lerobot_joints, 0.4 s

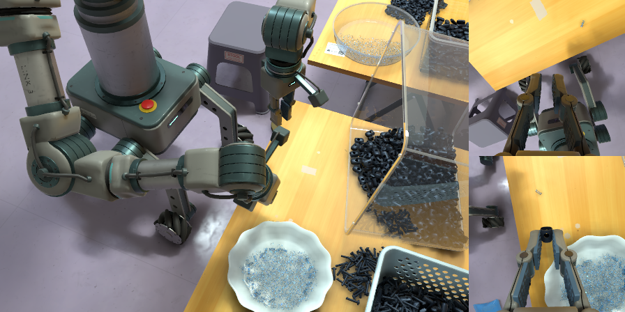R joints 45 32 -21 96 61 -98 118, 535 -217 83, -2 40 -92, 100 -1 -2, 14. L joints 83 9 -80 93 62 -96 58, 487 -56 124, 2 0 -100, -38 -92 0, 14. Torso joints 107. Camera 736 -632 841, -32 50 -81, 86 50 -3
{"right_j1.pos": 45.0, "right_j2.pos": 31.7, "right_j3.pos": -21.3, "right_j4.pos": 96.1, "right_j5.pos": 60.6, "right_j6.pos": -97.7, "right_j7.pos": 117.9, "right_grip.pos": 15, "left_j1.pos": 83.4, "left_j2.pos": 8.6, "left_j3.pos": -80.2, "left_j4.pos": 93.4, "left_j5.pos": 61.7, "left_j6.pos": -95.8, "left_j7.pos": 58.2, "left_grip.pos": 14, "t1.pos": 106.5}

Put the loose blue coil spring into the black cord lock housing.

{"right_j1.pos": 46.5, "right_j2.pos": 31.4, "right_j3.pos": -8.3, "right_j4.pos": 82.8, "right_j5.pos": 78.6, "right_j6.pos": -99.5, "right_j7.pos": 115.1, "right_grip.pos": 0, "left_j1.pos": 81.6, "left_j2.pos": -3.7, "left_j3.pos": -83.9, "left_j4.pos": 70.4, "left_j5.pos": 57.7, "left_j6.pos": -85.3, "left_j7.pos": 41.9, "left_grip.pos": 14, "t1.pos": 106.5}
